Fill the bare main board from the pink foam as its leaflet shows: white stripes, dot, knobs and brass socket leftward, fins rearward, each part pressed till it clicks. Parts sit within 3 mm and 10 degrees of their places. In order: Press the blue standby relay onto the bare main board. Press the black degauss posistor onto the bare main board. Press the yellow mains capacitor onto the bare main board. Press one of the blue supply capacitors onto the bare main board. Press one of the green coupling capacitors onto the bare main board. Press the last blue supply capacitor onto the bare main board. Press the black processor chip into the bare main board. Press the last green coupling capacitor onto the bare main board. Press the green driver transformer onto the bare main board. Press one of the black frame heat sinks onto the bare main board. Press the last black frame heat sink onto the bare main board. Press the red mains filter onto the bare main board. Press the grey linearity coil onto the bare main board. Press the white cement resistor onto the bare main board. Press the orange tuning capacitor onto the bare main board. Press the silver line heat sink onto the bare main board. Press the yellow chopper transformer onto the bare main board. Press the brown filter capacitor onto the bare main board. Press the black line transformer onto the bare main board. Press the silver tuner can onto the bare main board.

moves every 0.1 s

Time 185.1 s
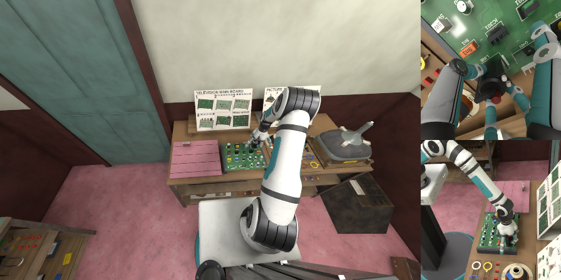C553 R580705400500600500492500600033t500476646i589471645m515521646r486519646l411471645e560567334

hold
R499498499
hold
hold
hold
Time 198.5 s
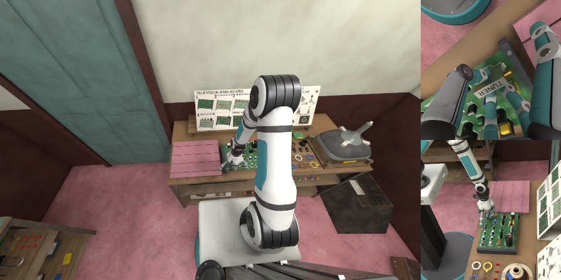C553 R533710359500600500492500600008t500486645i589471645m506509645r493509645l411471645e536552325

R500497498
R500497498
hold
hold
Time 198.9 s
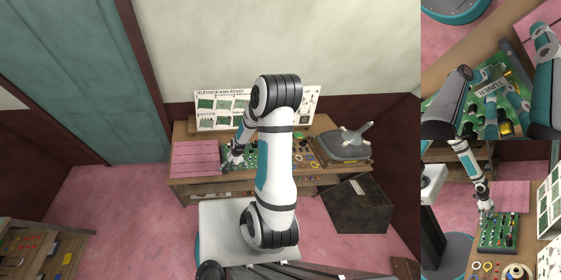C553 R533710359500600500492500600009t500486645i589471645m506510646r494510646l411471645e536551323

R501497499t500512493m494490493r507490493
Rt500499500m500499500r500499500
R500496499m500500499r499500500
Rm500500499
R501495499t500500499m500500499r500500499
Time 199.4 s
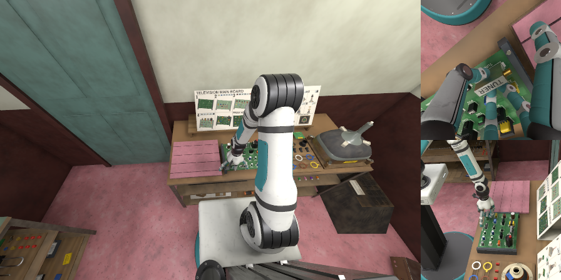C553 R533709359500600500492500600013t500484646i589471645m507512646r492512647l411471645e536551323

R501492499t500499500i502499499m501501500r500500499l498500499
R501483499t500495500i503499499m503504500r497504499l497499499
R501474498t500490500i513496493m507508500r493509499l487496493
R503467496t500488500i516495491m509510500r491512499l483494489
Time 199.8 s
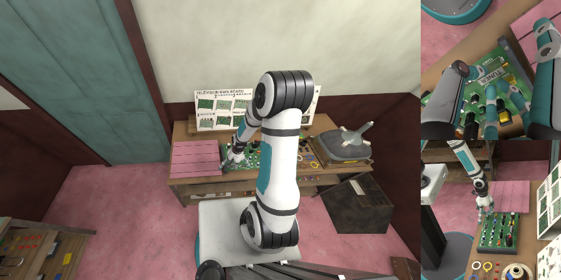C553 R533702358500600500492500600022t500479646i593470643m510515646r490515646l406470643e536546317

R505464494500502500500t500488501i515495490m509510501r491511501l485495489
R508462490500503500500t500491501i511496491m507508501r493508501l489496491
R511463486500504500500t500496500i505498496r496504501l493498494
R513466484500505500500i508497493l495499496
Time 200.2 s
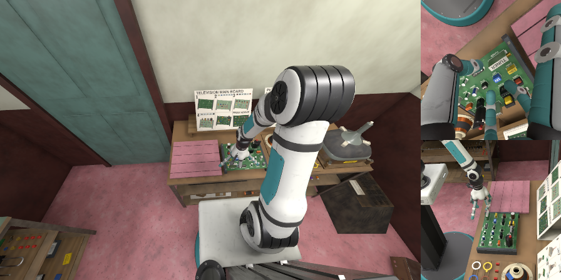C553 R536687355500600501496499600048t500467647i606465635m519526647r481526646l390464632e538537302

R514468483499505500500i507498494
R514467483499505500500
R513465483500505500500i501500499l500500499
R512464485500504500500
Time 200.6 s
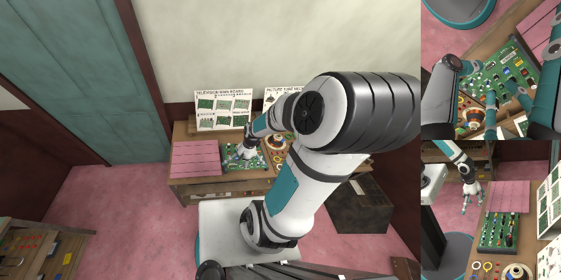C553 R542671347500600501504499600049t500467646i612463630m520526647r481526646l388464630e540530284

R510465488499503500500l499499499
R507471492499502500500l496498496
R504478496l496498496
R502487499l499500499
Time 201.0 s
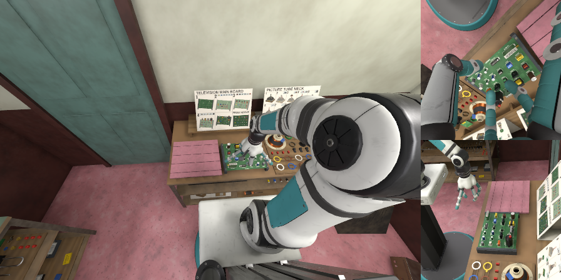C553 R545659344500600500506500600049t500467646i612464630m520527647r481526646l387463629e540528270

R501494500
hold
R500499500
hold
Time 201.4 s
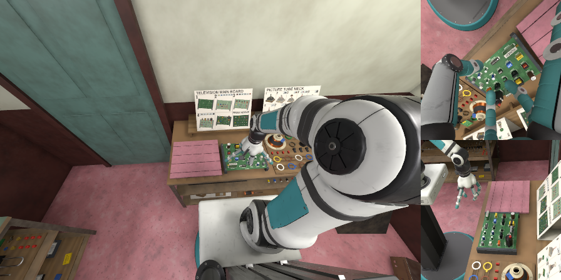C553 R544659344500600500506500600049t500467646i612464630m520527647r481526646l388464630e540528269

hold
hold
hold
hold
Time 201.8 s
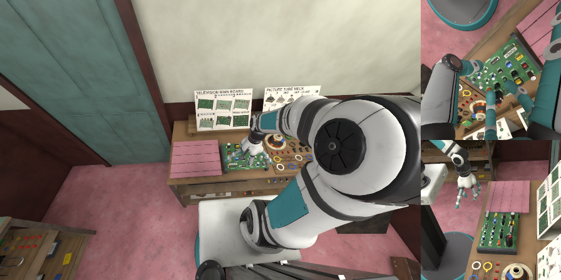C553 R544658344500600500506500600049t500467646i612464630m520527647r481526646l388464630e540528269

done
